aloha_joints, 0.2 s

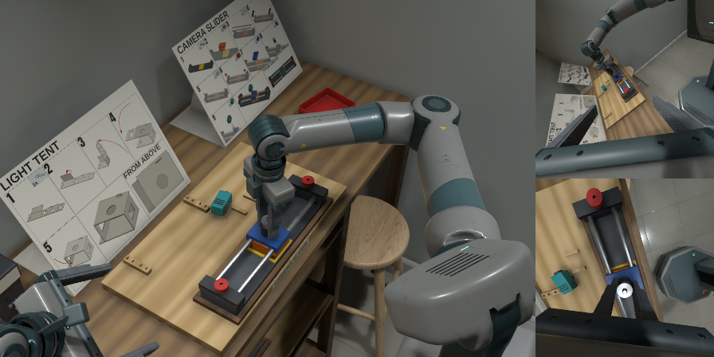R joints 74 72 -72 116 -93 94 166, 503 -431 897, 0 0 -100, -84 54 0, 32. L joints 71 29 -36 110 -74 88 -48, 528 17 1153, -8 -78 -62, -81 41 -41, 128. Torso joints 653. Base. Camera 92 439 1983, 31 -65 -70, -90 -43 0
[1.246, 0.501, -0.628, 1.921, -1.296, 1.537, -0.835, 1.00, 1.291, 1.249, -1.257, 2.018, -1.631, 1.648, 2.895, 0.25, 0.653, 0.000, 0.000, 0.000]

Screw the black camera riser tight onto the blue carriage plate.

[1.246, 0.501, -0.628, 1.921, -1.296, 1.537, -0.834, 1.00, 1.290, 1.249, -1.259, 2.023, -1.639, 1.649, 2.900, 0.35, 0.653, 0.000, 0.000, 0.000]
